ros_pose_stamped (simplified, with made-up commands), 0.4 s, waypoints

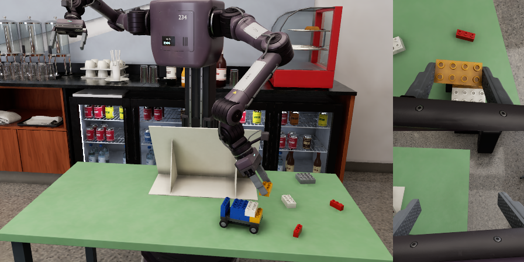R 345 -394 545, 60 28 -75, 46 -89 4, 110. L 419 481 137, -5 57 -82, 100 9 0, 63. Base. Camera 1428 721 633, -86 -42 -29, -44 90 1
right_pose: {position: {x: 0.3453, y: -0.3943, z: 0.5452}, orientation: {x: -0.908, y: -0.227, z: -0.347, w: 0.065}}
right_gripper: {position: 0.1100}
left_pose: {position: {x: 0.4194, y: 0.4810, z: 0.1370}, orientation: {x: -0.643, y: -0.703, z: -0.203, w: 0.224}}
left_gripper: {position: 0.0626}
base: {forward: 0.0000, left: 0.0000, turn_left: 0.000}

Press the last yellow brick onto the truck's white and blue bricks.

right_pose: {position: {x: 0.3448, y: -0.3941, z: 0.5454}, orientation: {x: -0.907, y: -0.227, z: -0.348, w: 0.065}}
left_pose: {position: {x: 0.4458, y: 0.4344, z: 0.1255}, orientation: {x: -0.642, y: -0.704, z: -0.203, w: 0.224}}
left_gripper: {position: 0.0518}
